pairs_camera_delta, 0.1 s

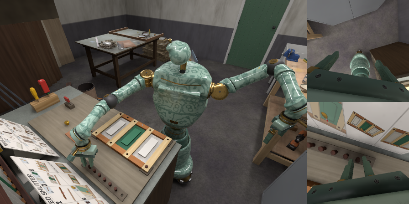R -348 332 813, -3 89 46, -100 -6 6, 27. L 620 182 782, -2 80 61, -91 24 -34, 110. Base. Camera 827, 1 -80 -61

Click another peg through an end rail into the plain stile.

R: position x=+0 y=+9 z=+6 rotation rx=+0.4 ry=+0.1 rz=-0.1 | L: position x=+0 y=+0 z=+0 | base forward=+0 left=+0 turn_left=+0.0
